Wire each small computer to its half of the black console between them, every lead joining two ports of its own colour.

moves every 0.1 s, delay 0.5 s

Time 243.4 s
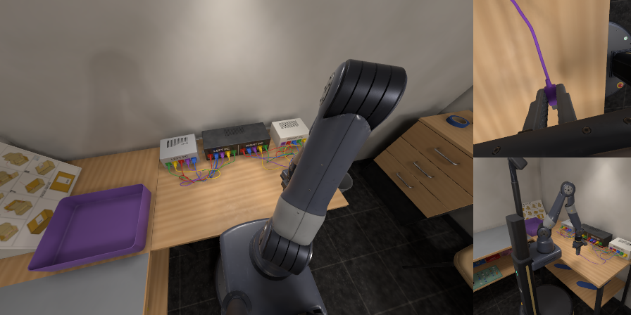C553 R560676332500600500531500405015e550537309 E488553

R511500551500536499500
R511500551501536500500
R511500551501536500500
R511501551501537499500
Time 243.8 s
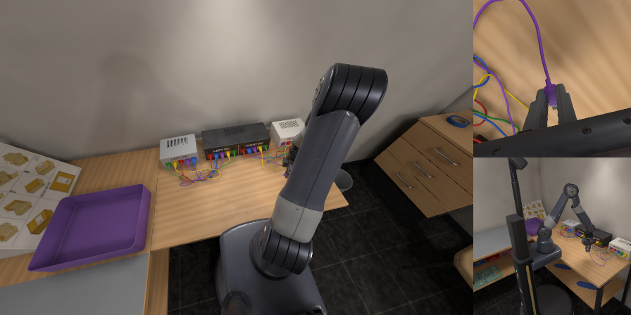C553 R565674354499600499477499403015e551542316 E488553

R510502549500534499500
R507505539501525500500
R504509529501516500500
R501511518501508500500
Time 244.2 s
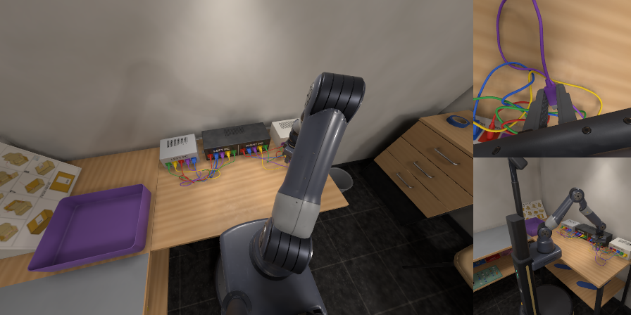C553 R569674377500600499429499430015e553551326 E488553

R499510509
hold
R499500500
hold
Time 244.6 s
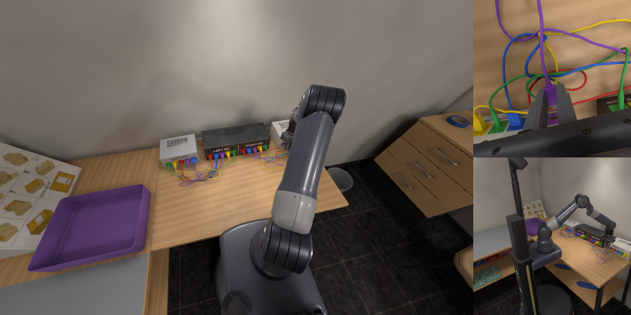C553 R573675398500600499404500471015e554563336 E488553

hold
hold
hold
hold
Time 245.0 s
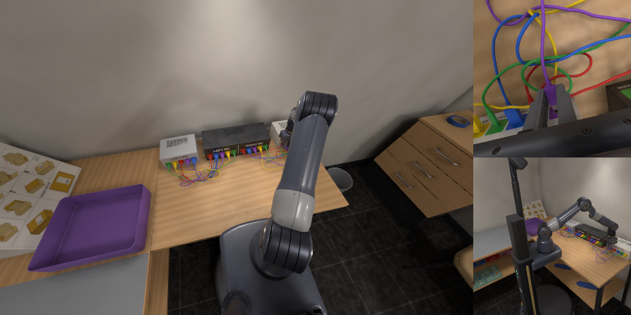C553 R573679404500600500402500478015e555568340 E488553

R500499498
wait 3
R500500500
R500501501
R500503502
R500504502
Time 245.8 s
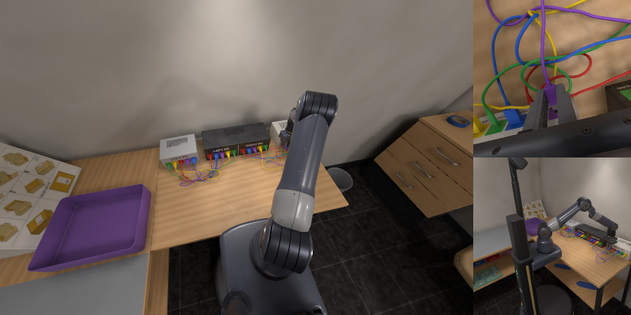C553 R573679403500600500403500478015e555568340 E488553

R500503502
R500503503
R500502503
R499501503
R499500503
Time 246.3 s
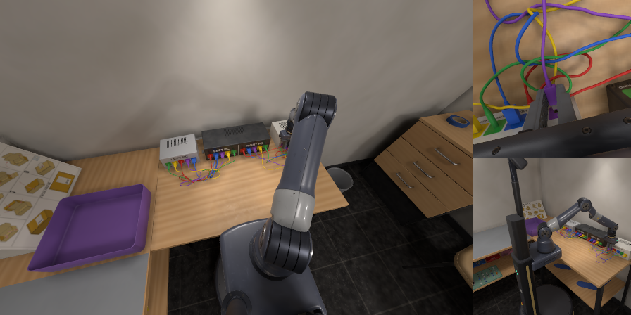C553 R573681404500600500403500478015e555569341 E488553

R499500504
R499500504
R499500504
R499500506
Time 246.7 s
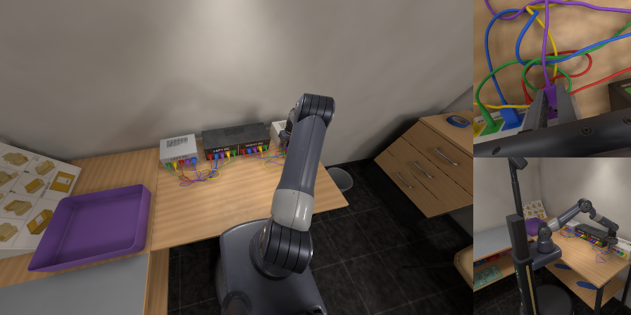C553 R573682406500600500403500478015e555571342 E488553

R499500507
R499500508
R498500509
R498500510
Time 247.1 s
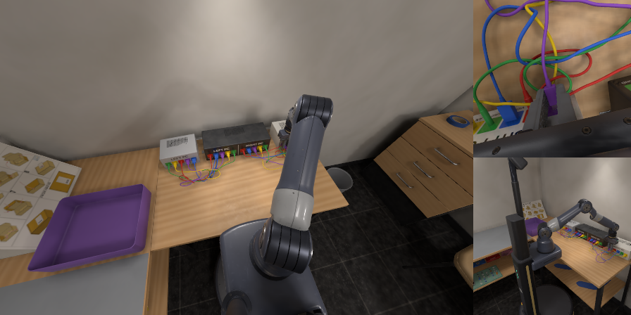C553 R572682407500600499403500478015e554572343 E488553

R498500511
R498500510
R500500500500500500500
R500500501502500500500
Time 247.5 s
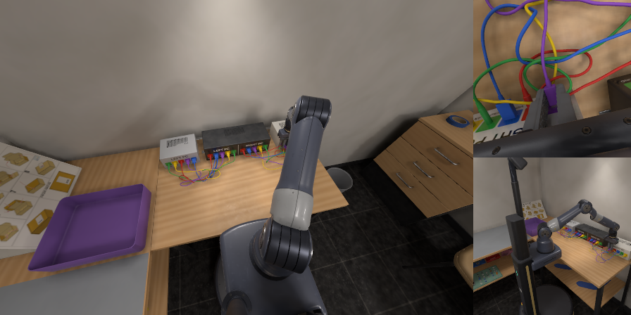C553 R572682408500600498403499478015e554574344 E488553

hold
R500500501501499500500
hold
hold
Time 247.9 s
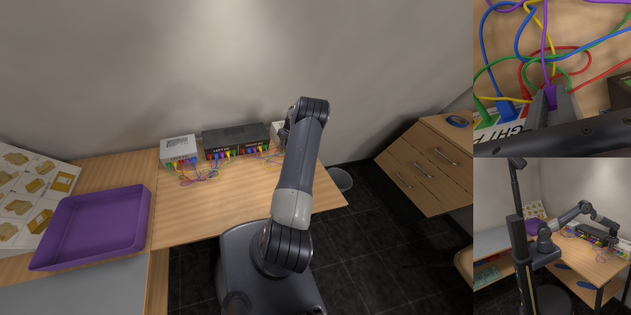C553 R572682410500600498402499478015e554575345 E488553

R500499501502500500510
R500499500
hold
R501498499
